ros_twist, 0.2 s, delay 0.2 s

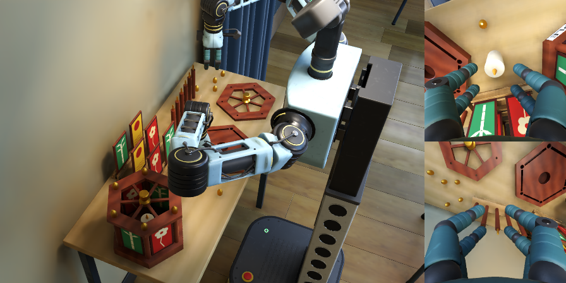R 436 -156 258, 2 1 -100, -42 91 0, 28, tips 19 -22 131, 19 22 131, -19 22 131, -19 -22 131. L 344 173 119, 1 0 -100, 28 96 0, 50, tips 19 33 131, 19 -33 131, -19 -33 131, -19 33 131. Base. Camera -65 1085 1285, 25 -64 -73, -92 -39 2

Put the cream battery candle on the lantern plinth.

right_twist: {linear: {x: 0.008, y: -0.006, z: -0.015}, angular: {x: -0.03, y: 0.03, z: 0.03}}
right_gripper: {position: 0.028}
right_thumb: {thumb_x: 0.000, thumb_y: 0.000, thumb_z: 0.000}
right_index: {index_x: 0.000, index_y: 0.000, index_z: 0.000}
right_middle: {middle_x: 0.000, middle_y: 0.000, middle_z: 0.000}
right_ring: {ring_x: 0.000, ring_y: 0.000, ring_z: 0.000}
left_twist: {linear: {x: 0.000, y: 0.000, z: 0.000}, angular: {x: 0.00, y: 0.00, z: 0.00}}
left_gripper: {position: 0.050}
left_thumb: {thumb_x: 0.000, thumb_y: 0.000, thumb_z: 0.000}
left_index: {index_x: 0.000, index_y: 0.000, index_z: 0.000}
left_middle: {middle_x: 0.000, middle_y: 0.000, middle_z: 0.000}
left_ring: {ring_x: 0.000, ring_y: 0.000, ring_z: 0.000}
cmd_vel: {linear: {x: 0.000, y: 0.000}, angular: {z: 0.00}}
